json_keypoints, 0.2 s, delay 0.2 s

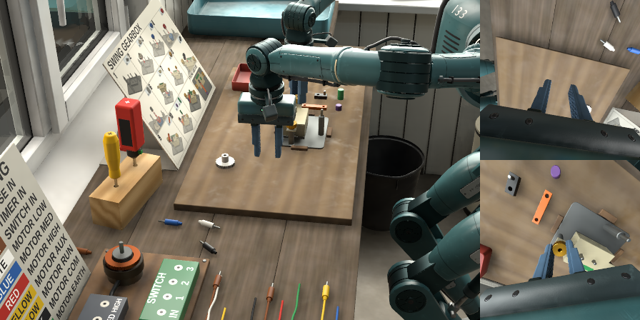R 469 -56 82, 0 0 -100, -66 75 0, 22. L 491 305 143, -1 0 -100, 100 0 -1, 32. Base. Camera 288 1635 973, 16 -83 -54, -98 -18 -2
{"right": {"points": [469.6, -55.9, 202.0, 483.3, -71.8, 82.0, 455.4, -40.1, 82.0]}, "left": {"points": [492.6, 304.1, 262.8, 517.0, 304.6, 142.5, 465.0, 304.7, 143.2]}, "base": [0.0, 0.0, 0.000]}

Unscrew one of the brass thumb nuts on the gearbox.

{"right": {"points": [469.6, -55.8, 202.0, 488.3, -77.4, 82.0, 450.4, -34.5, 82.0]}, "left": {"points": [492.6, 304.0, 263.1, 517.0, 304.5, 142.7, 465.0, 304.6, 143.4]}, "base": [-0.1, 0.0, 0.000]}
